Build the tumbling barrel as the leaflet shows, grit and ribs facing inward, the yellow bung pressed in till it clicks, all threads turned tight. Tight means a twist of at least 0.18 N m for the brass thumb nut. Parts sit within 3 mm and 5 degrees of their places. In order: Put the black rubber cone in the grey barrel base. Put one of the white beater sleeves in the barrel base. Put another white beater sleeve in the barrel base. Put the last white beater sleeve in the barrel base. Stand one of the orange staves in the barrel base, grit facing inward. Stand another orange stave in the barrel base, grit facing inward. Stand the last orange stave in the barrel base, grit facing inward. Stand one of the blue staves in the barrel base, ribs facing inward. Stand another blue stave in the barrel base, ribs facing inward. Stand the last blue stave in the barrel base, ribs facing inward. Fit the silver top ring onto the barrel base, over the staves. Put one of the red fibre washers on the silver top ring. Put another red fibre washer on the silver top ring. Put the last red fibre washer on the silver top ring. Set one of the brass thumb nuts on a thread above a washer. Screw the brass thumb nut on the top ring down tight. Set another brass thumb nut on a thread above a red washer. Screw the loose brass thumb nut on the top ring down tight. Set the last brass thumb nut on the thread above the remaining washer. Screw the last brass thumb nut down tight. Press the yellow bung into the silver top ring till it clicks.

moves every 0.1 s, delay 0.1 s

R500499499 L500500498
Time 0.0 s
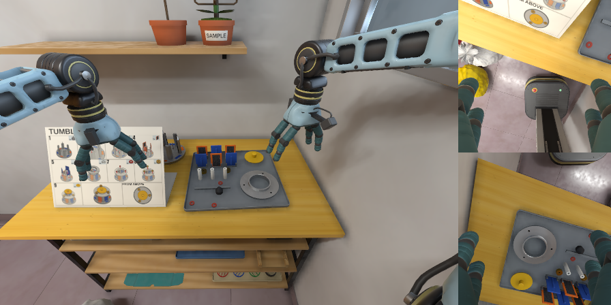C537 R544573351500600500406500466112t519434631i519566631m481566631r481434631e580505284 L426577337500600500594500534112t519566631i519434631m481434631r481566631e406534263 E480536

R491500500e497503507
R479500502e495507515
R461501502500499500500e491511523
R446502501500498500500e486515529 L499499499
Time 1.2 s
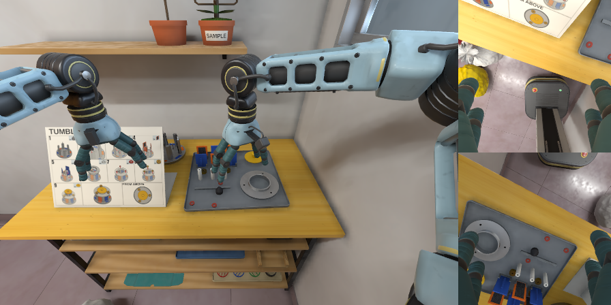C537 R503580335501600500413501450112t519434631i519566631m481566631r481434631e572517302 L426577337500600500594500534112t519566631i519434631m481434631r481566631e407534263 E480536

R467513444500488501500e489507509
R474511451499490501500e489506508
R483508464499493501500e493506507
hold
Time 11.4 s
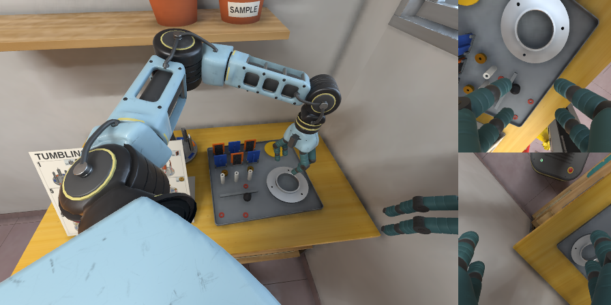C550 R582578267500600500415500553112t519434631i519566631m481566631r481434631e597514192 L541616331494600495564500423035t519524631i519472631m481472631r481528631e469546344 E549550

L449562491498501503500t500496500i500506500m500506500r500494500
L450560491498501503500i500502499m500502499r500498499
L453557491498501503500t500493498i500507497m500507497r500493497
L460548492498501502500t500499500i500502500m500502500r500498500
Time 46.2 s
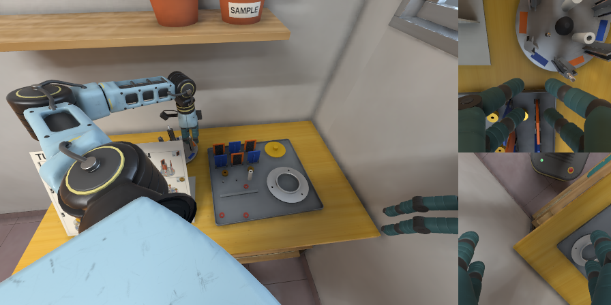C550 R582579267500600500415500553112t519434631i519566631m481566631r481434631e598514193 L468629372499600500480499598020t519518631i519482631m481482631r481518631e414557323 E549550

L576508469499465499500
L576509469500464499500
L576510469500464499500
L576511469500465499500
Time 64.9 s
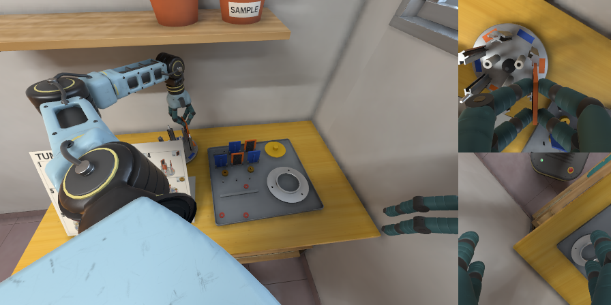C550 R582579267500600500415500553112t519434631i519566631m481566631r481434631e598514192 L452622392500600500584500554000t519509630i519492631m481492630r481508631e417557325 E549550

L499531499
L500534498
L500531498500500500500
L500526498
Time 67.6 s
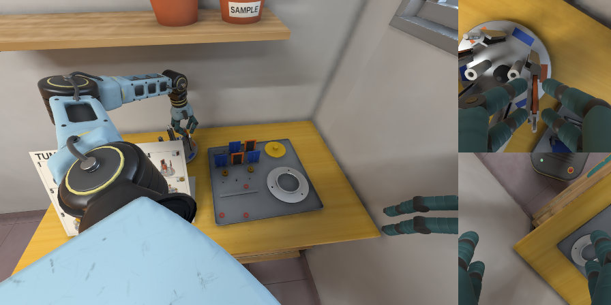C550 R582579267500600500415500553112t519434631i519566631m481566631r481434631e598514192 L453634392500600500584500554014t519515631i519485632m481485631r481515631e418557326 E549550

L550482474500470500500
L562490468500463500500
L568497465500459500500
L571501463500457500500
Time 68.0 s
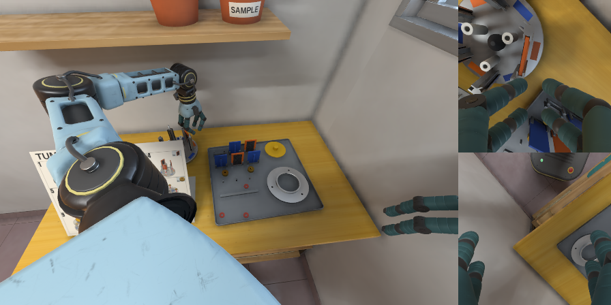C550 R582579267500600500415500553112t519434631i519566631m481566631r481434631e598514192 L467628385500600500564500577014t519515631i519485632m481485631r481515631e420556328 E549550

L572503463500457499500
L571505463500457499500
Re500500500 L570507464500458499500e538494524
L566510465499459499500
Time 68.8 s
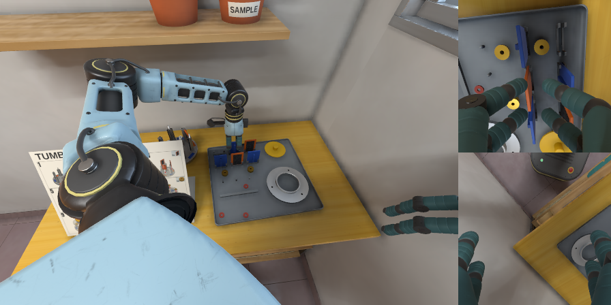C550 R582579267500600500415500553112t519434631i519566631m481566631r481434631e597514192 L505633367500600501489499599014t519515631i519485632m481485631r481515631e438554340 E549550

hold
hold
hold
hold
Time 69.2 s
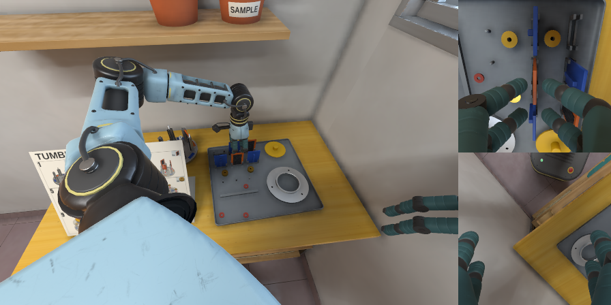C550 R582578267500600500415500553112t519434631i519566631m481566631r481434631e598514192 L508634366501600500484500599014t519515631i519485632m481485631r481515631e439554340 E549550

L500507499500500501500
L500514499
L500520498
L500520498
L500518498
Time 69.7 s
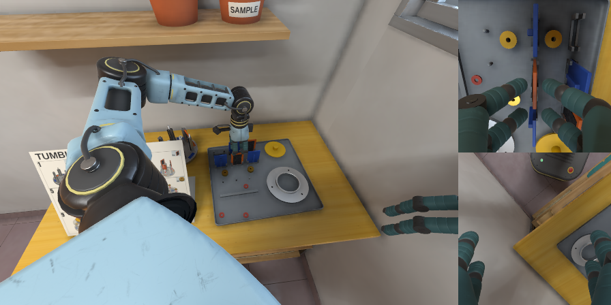C550 R582578267500600500415500553112t519434631i519566631m481566631r481434631e597514192 L508638366500600500484500599014t519515631i519485632m481485631r481515631e441555341 E549550

L499516499
hold
L499506499
hold
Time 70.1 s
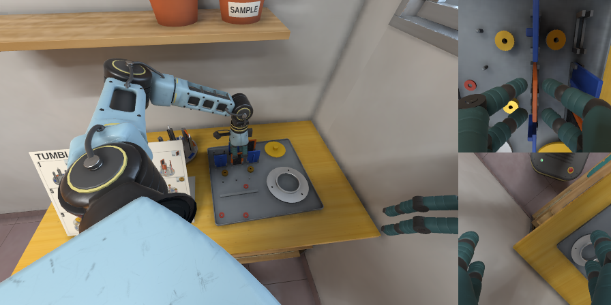C550 R582578267500600500415500553112t519434631i519566631m481566631r481434631e597514192 L507643366499600500484500599014t519515631i519485632m481485631r481515631e442556341 E549550

L500500498
hold
hold
L500498499t500496500i500506499m500504500r500496500
hold
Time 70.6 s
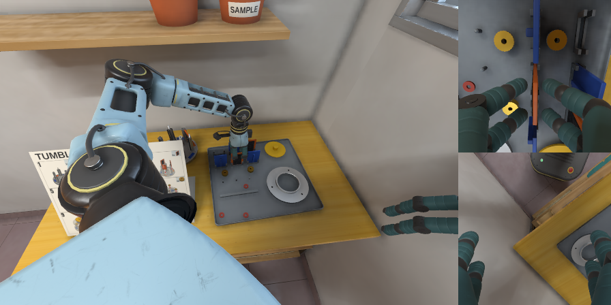C550 R582578267500600500415500553112t519434631i519566631m481566631r481434631e597514192 L507643366500600500484500599013t519514631i519486631m481485631r481515631e442556341 E549550

L500497499t500496500m500504500r500496500
Lt500496500i500505500m500504500r500496500
L500497498t500496500m500504500r500496500
Lt500501500i500499500m500504500r500496500
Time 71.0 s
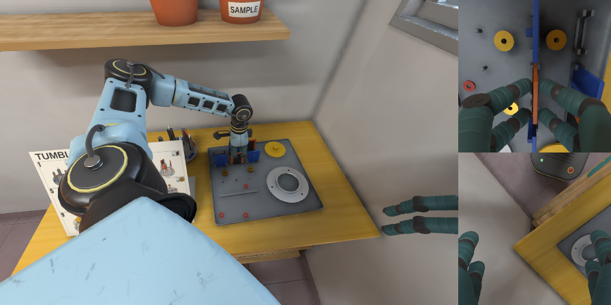C550 R582578267500600500415500553112t519434631i519566631m481566631r481434631e597514192 L507643366500600500484500599004t519510631i519490631m481490631r481511631e442556341 E549550

L500497499t500499500i500502499m500501500r500499500
L500496499t500494497i500510495m500508496r500492496
L500487499t500489495i500517492m500515492r500485492
L500475498t500487494i500520490m500519490r500481490
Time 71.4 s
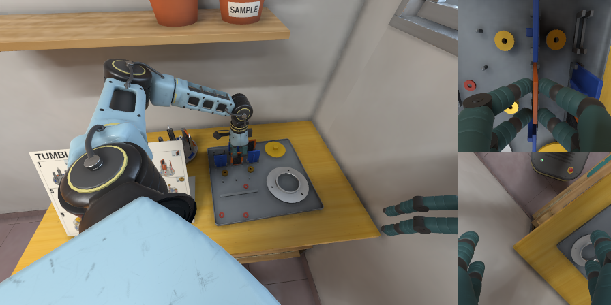C550 R582578267500600500415500553112t519434631i519566631m481566631r481434631e597514192 L507642366500600500484500599001t519509630i519492631m481491630r481509631e442555341 E549550

L500457498
L498443499i500518491m500517491
L491434501500497500500
L480434505500493500500
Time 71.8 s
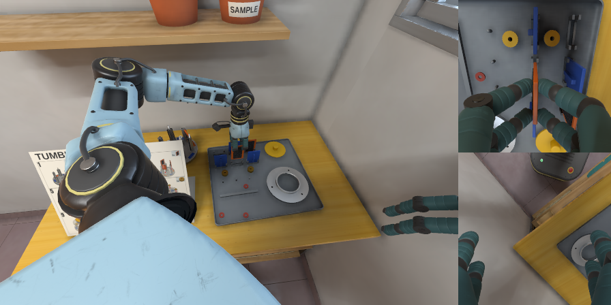C550 R582578267500600500415500553112t519434631i519566631m481566631r481434631e597514192 L507627366500600500483500599000t519509630i519492630m481492630r481509630e437553339 E549550

L462447511500486500500
L444463517499481501500
L431478521499477501500
L424486523499475501500
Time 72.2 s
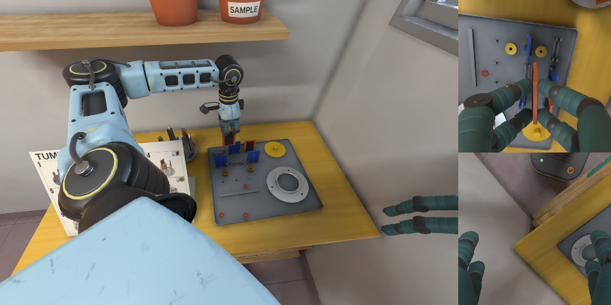C550 R582578267500600500415500553112t519434631i519566631m481566631r481434631e597514192 L493614370500600500467500595000t519509630i519492630m481492630r481509630e426554333 E549550

L421491524500475501500e463513469
L420494525500474501500e468514471
L420496525500474501500e473514473
L420498524500474501500e479513477
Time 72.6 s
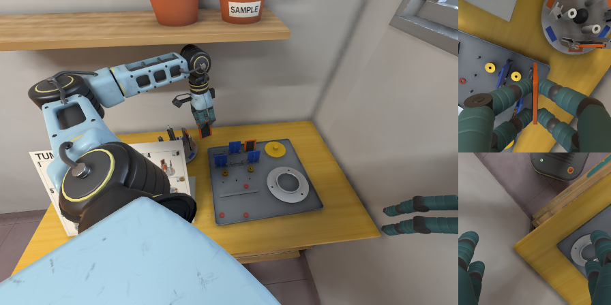C550 R582578267500600500415500553112t519434631i519566631m481566631r481434631e598514192 L470611378500600500444500583000t519509630i519492630m481492630r481509630e416558324 E549550

L419500524500474501500
L420501524500474501500
L421503524500475501500
L425505522500476501500
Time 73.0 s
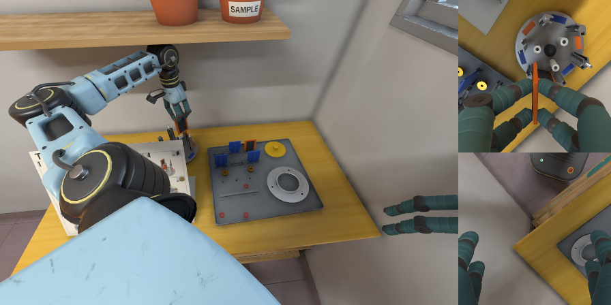C550 R582578267500600500415500553112t519434631i519566631m481566631r481434631e598514192 L446611386501600499424501565000t519509630i519492630m481492630r481509630e411560318 E549550

L437508518501480501500
L451509513501484501500e499503498
L469507508501489501500
hold
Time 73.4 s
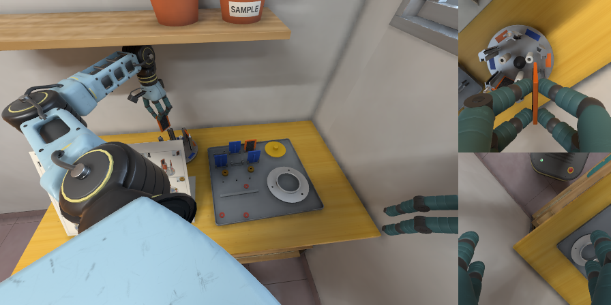C550 R582578267500600500415500553112t519434631i519566631m481566631r481434631e598514192 L430614391501600499413501550000t519509630i519492630m481492630r481509630e410561317 E549550

hold
hold
hold
hold
L499505498
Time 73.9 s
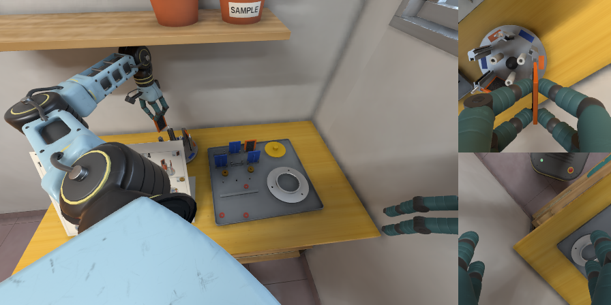C550 R582579267500600500415500553112t519434631i519566631m481566631r481434631e598514192 L428615392500600500412500547000t519509630i519492630m481492630r481509630e410561317 E549550

L500511498501500501500
L500515498
L500514498
L500509498
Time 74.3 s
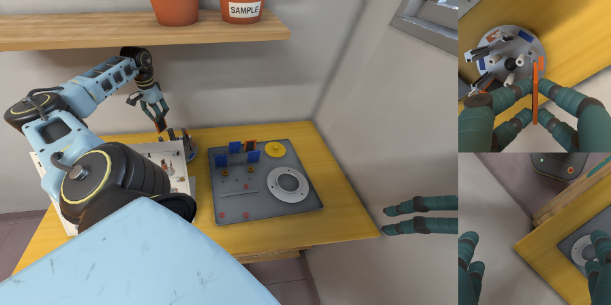C550 R582579267500600500415500553112t519434631i519566631m481566631r481434631e598514192 L428618392499600500412499547000t519509630i519492630m481492630r481509630e410561317 E549550

L500505498
hold
hold
hold
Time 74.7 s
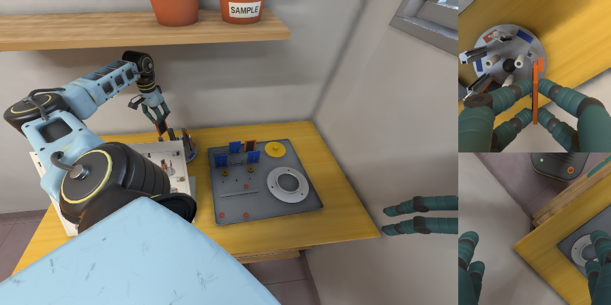C550 R582579267500600500415500553112t519434631i519566631m481566631r481434631e598514192 L428620391499600500412499547000t519509630i519492630m481492630r481509630e410561317 E549550

hold
L500500499500500499500
L500501499
L500502499
L500503499
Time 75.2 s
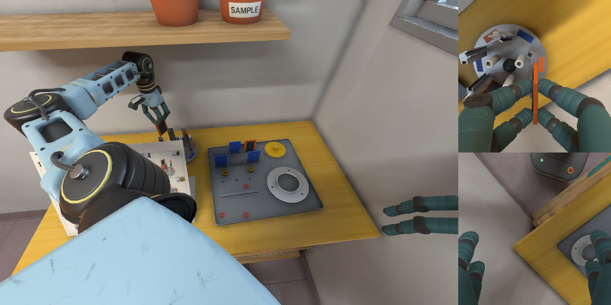C550 R582579267500600500415500553112t519434631i519566631m481566631r481434631e598514192 L428621391500600500412500547000t519509630i519492630m481492630r481509630e410561317 E549550

L500504499501500500500
L500504499
hold
hold
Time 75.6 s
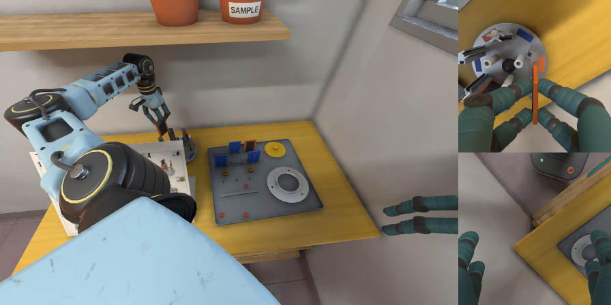C550 R582579267500600500415500553112t519434631i519566631m481566631r481434631e598514192 L428622392500600501412500547000t519509630i519492630m481492630r481509630e410561317 E549550

hold
hold
L500510498
L500521498i500519490m500516492r500483491
L500531498
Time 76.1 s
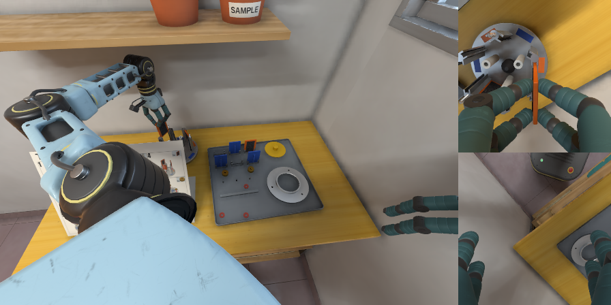C550 R582579267500600500415500553112t519434631i519566631m481566631r481434631e598514193 L428625392500600501412500547000t519509630i519492630m481492630r481509630e410561317 E549550

L500535499e504502504
L500532499e505503506
L500526499
L500517499
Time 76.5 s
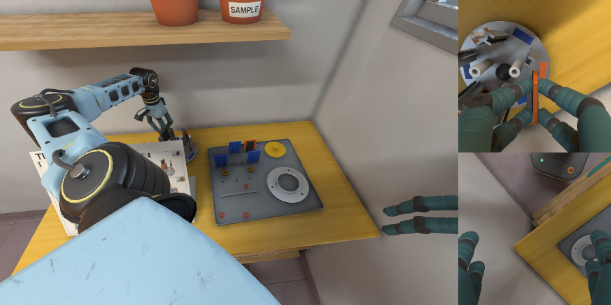C550 R582579267500600500415500553112t519434631i519566631m481566631r481434631e598514192 L428635392500600500412500547000t519509630i519492630m481492630r481509630e411562318 E549550

hold
hold
hold
hold
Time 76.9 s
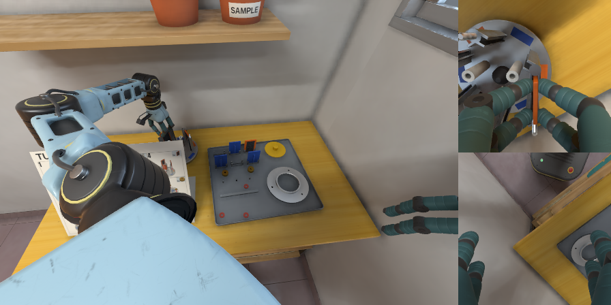C550 R582579267500600500415500553112t519434631i519566631m481566631r481434631e598514193 L428637392500600501412500547001t519509630i519492631m481492630r481509630e412562319 E549550

Lt500491496i500515493m500512494r500487494
Lt500497499i500505498m500504498r500496498
Lt500501500i500499500m500499500r500501500
Lt500503500i500497500m500497500r500503500
Lt500504500i500496500m500496500r500504500
hold
L500499498i500497500m500497500
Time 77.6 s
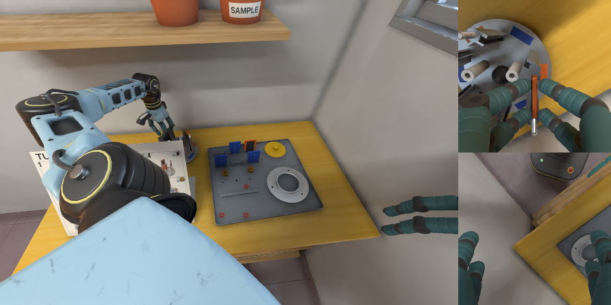C550 R582579267500600500415500553112t519434631i519566631m481566631r481434631e598514192 L428638392500600501412500547009t519513631i519488631m481487631r481513631e412562319 E549550

Lt500502500i500497500r500502500
Lm500498500
Lr500502500
Lt500501500
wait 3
Le501493503
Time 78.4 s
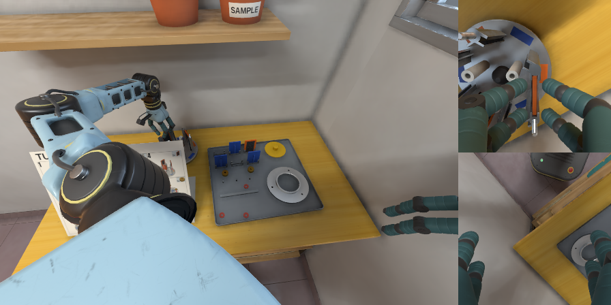C550 R582579267500600500415500553112t519434631i519566631m481566631r481434631e598514192 L428638392500600501412500547014t519515631i519485631m481485631r481515631e412562319 E549550

Le502488505
Le503485507
Le503485506
hold
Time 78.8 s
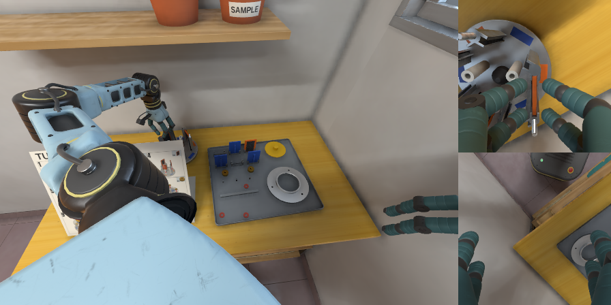C550 R582578267500600500415500553112t519434631i519566631m481566631r481434631e598514192 L428637392500600501412500547014t519515631i519485631m481485631r481515631e412558320 E549550

hold
hold
hold
hold
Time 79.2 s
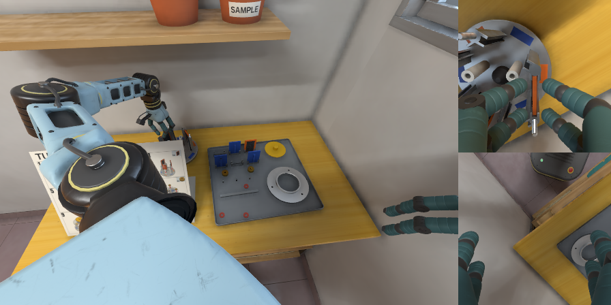C550 R582578267500600500415500553112t519434631i519566631m481566631r481434631e598514192 L428637392500600501412500547014t519515631i519485631m481485631r481515631e412557320 E549550

hold
L500486499
L503474498500501500500
L520468497500506500500
L541470495500512500500
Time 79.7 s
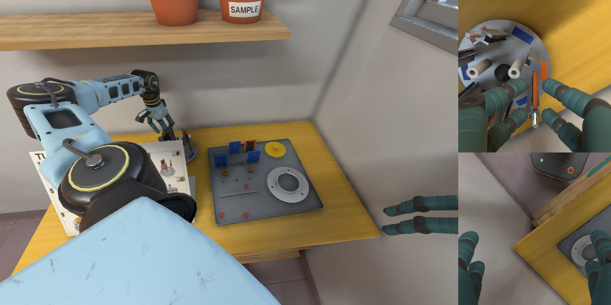C550 R582578267500600500415500553112t519434631i519566631m481566631r481434631e598514192 L429632391500600501413500549014t519515631i519485631m481485631r481515631e411556319 E549550

L562479493500518500500
L576488493500521500500
L582496492500523500500
L585501492499524500500
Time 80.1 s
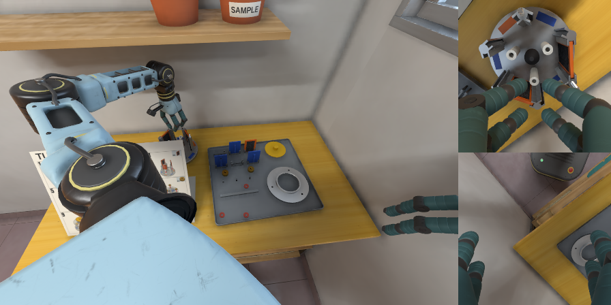C550 R582578267500600500415500553112t519434631i519566631m481566631r481434631e598514193 L450627390500600501424499565014t519515631i519485631m481485631r481515631e415555323 E549550

L586504491499524499500
L586505490499524499500
L586506490500524499500
L586507490500524499500
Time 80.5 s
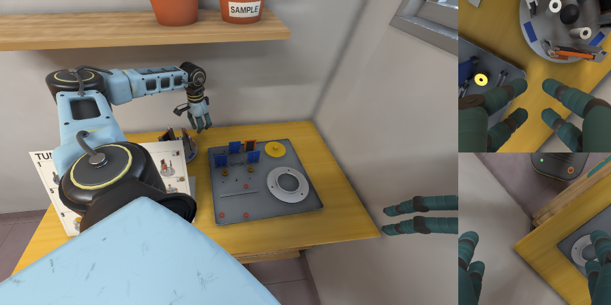C550 R582578267500600500415500553112t519434631i519566631m481566631r481434631e598514192 L476629388500600500443500582014t519515631i519485631m481485631r481515631e426555333 E549550

L586508491500524499500
L586508491500524499500
L584509491500523500500e563503522
L581508491500522500500e566503518
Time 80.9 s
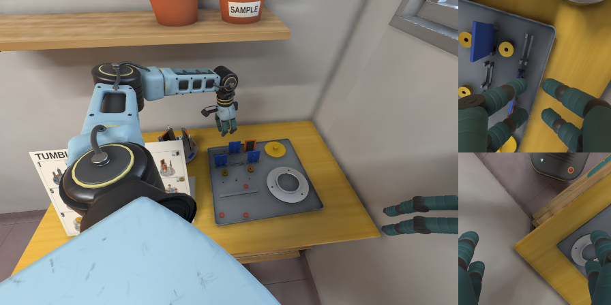C550 R582578267500600500415500553112t519434631i519566631m481566631r481434631e597514192 L502632386500600499465501594014t519515631i519485631m481485631r481515631e443557341 E549550

L569507492501519499500
L554505494501515499500
L534503496501510499500
L517501497
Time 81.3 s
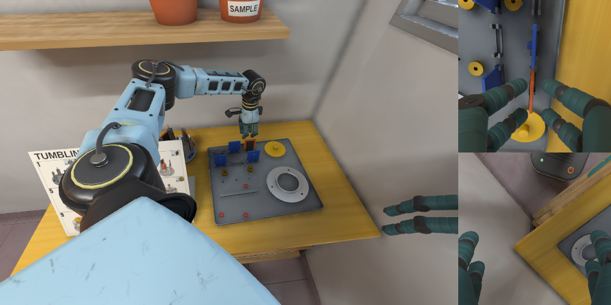C550 R582578267500600500415500553112t519434631i519566631m481566631r481434631e597514192 L520633385500600500482500598014t519515631i519485631m481485631r481515631e458557344 E549550

hold
hold
hold
hold
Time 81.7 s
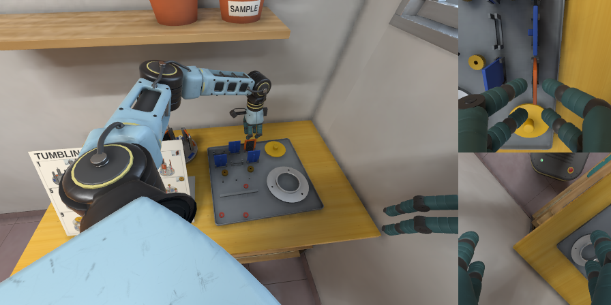C550 R582578267500600500415500553112t519434631i519566631m481566631r481434631e597514192 L522634384500600500484500599014t519515631i519485631m481485631r481515631e460557344 E549550

L499507499
L499514499500499500500
L498519498
L499520498
L499518498
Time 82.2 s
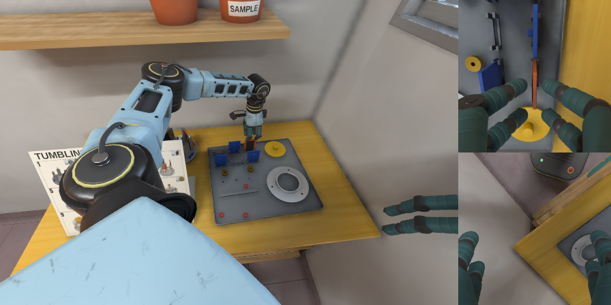C550 R582578267500600500415500553112t519434631i519566631m481566631r481434631e597514192 L522638384500600500484500599014t519515631i519485631m481485631r481515631e460559344 E549550

L500516499
L500510499
hold
hold
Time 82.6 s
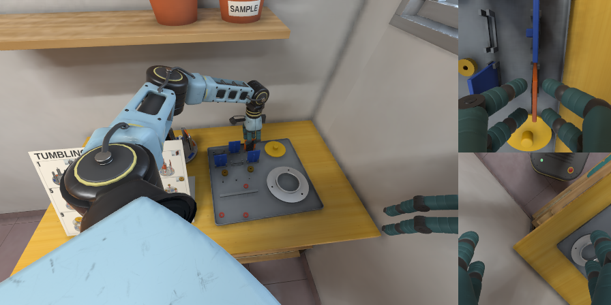C550 R582578267500600500415500553112t519434631i519566631m481566631r481434631e597514192 L522643384500600500484500599014t519515631i519485631m481485631r481515631e462561344 E549550

hold
hold
Lt500496500i500505500m500504500r500496500
hold
L500498498t500496500
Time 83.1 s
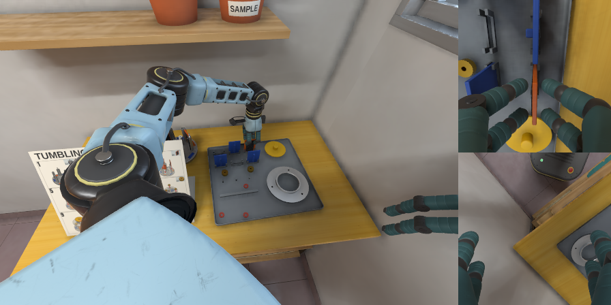C550 R582578267500600500415500553112t519434631i519566631m481566631r481434631e597514192 L522643384500600500483500599009t519513631i519488631m481487631r481513631e462561344 E549550

L500497498t500496500i500505500m500504500r500496500
Lt500496500i500505500m500504500r500496500
L500497499t500496500i500505500r500496500
L500497499t500499500i500502499m500501500r500499500
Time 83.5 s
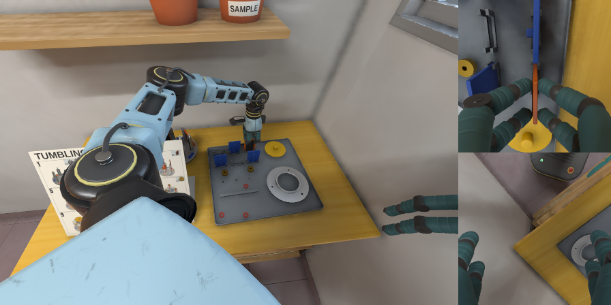C550 R582578267500600500415500553112t519434631i519566631m481566631r481434631e597514192 L522642384500600500483500599003t519510631i519490632m481490631r481510631e461561344 E549550

L500495499t500495498i500509496m500507497r500493497
L499486498t500491495i500516492m500514493r500486493
L499473498t500488493i500520489m500518490r500482490
L499453498m500517491
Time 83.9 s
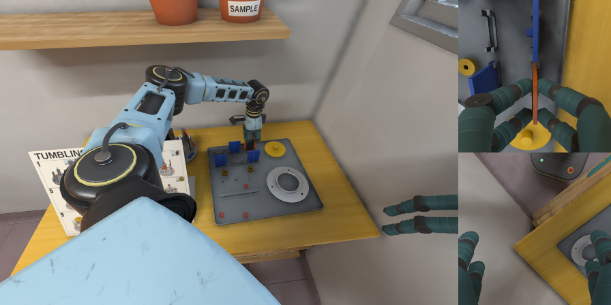C550 R582578267500600500415500553112t519434631i519566631m481566631r481434631e597514192 L522639384500600500483500599000t519508630i519492631m481492630r481509630e460560344 E549550

L499438498500502500500t500489495
L493436492500510501500r500483492
L487444484500521501500
L477460476500534501500
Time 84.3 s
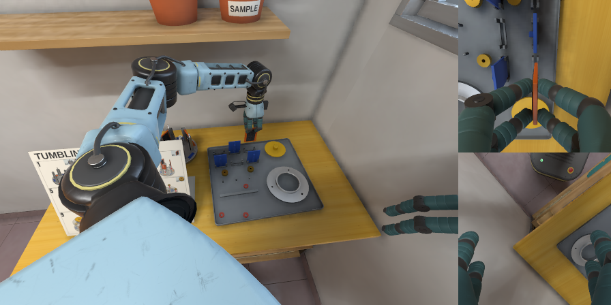C550 R582578267500600500415500553112t519434631i519566631m481566631r481434631e597514192 L520622383500600500491500600000t519508630i519492631m481492630r481509630e455554344 E549550

L468474469500545500500
L462485466500552500500
L458490465500555500500
L455493467499557500500
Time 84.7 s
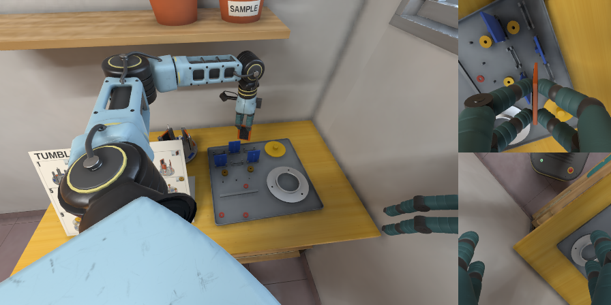C550 R582578267500600500415500553112t519434631i519566631m481566631r481434631e597514192 L510615374501600501539499592000t519508630i519492631m481492630r481509630e441553341 E549550

L453494468499557501500
L452495472499557501500
L451496475500557500500
L449496479500557500500
